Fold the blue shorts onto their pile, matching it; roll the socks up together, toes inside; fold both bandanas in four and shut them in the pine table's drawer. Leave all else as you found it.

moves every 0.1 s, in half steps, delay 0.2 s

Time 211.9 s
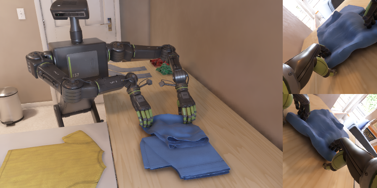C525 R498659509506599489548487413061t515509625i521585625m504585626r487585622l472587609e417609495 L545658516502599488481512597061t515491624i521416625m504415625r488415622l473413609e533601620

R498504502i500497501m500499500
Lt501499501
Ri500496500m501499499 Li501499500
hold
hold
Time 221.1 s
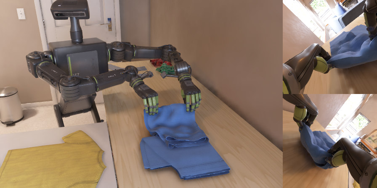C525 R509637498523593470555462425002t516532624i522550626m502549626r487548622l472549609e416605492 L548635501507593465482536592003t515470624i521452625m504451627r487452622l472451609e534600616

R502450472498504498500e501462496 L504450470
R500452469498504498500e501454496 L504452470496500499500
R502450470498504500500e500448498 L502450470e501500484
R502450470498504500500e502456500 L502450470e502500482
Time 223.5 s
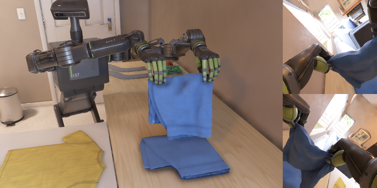C525 R514588464521588459540453421002t515532624i522550626m502549626r487548622l472549609e417569496 L555585469509588454483547587003t515469624i522451625m504450627r487452622l472451609e533589577

hold
hold
hold
hold
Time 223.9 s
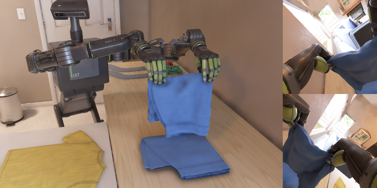C525 R514588464521588459540453421002t515532624i522550626m502549626r487548622l472549609e416569496 L555585469509588454483547587003t515469624i522451625m504450627r487452622l472451609e533589577

hold
hold
hold
hold
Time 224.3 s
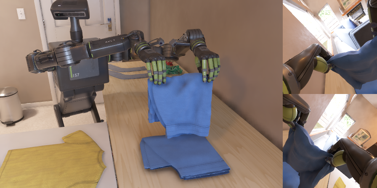C525 R514588464521588459540453421002t515532624i522550626m502549626r487548622l472549609e416569496 L555585469509588454483547587003t515469624i522451625m504450627r487452622l472451609e533589577

hold
hold
hold
hold
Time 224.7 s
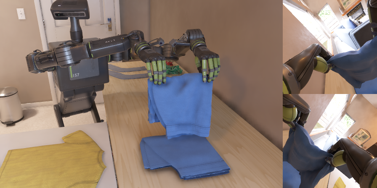C525 R514588464521588459540453421002t515532624i522550626m502549626r487548622l472549609e416569496 L555585469509588454483547587003t515469624i522451625m504450627r487452622l472451609e533589577

hold
hold
hold
hold
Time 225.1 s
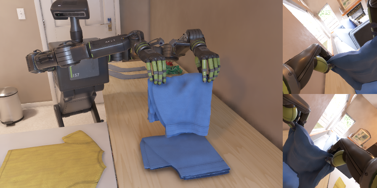C525 R514588464521588459540453421002t515532624i522550626m502549626r487548622l472549609e416569496 L555585469509588454483547587003t515469624i522451625m504450627r487452622l472451609e533589577

hold
hold
hold
hold
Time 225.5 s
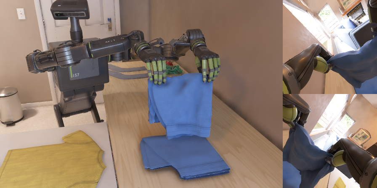C525 R514588464521588459540453421002t515532624i522550626m502549626r487548622l472549609e416569496 L555585469509588454483547587003t515469624i522451625m504450627r487452622l472451609e533589577

hold
hold
hold
hold
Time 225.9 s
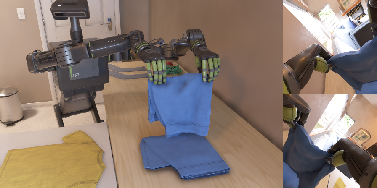C525 R514588464521588459540453421002t515532624i522550626m502549626r487548622l472549609e416569496 L555585469509588454483547587003t515469624i522451625m504450627r487452622l472451609e533589577

hold
hold
hold
hold
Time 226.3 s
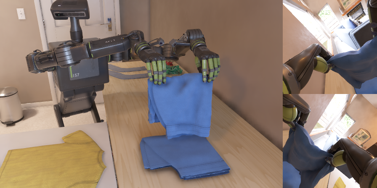C525 R514588464521588459540453421002t515532624i522550626m502549626r487548622l472549609e416569496 L555585469509588454483547587003t515469624i522451625m504450627r487452622l472451609e533589577

hold
hold
hold
hold
